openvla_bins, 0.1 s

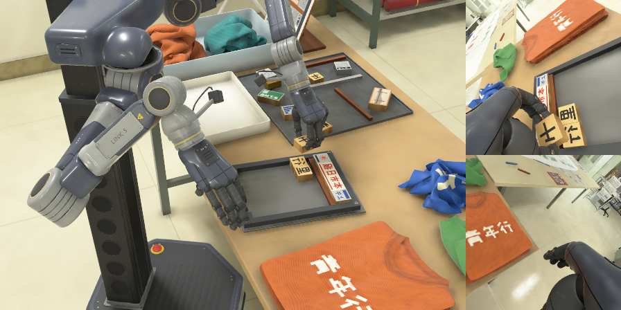R -23 95 1207, 4 80 60, 72 39 -57, 96, tips 15 -12 123, 21 106 124, 4 106 125, -13 107 122, -28 104 102. L 192 -40 1658, 3 80 60, -51 -50 70, 35, tips 15 -21 124, 24 -71 125, 6 -71 126, -10 -44 55, -22 -42 51. Base. Camera 1063, -4 -80 -60

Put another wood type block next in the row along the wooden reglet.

128 128 128 128 128 128 255 128 128 128 128 128 128 128 128 128 128 128 128 128 128 128 128 130 125 129 139 136 55 128 128 128 128 128 128 128 128 128 128 128 128 128 128 128 128 128 128
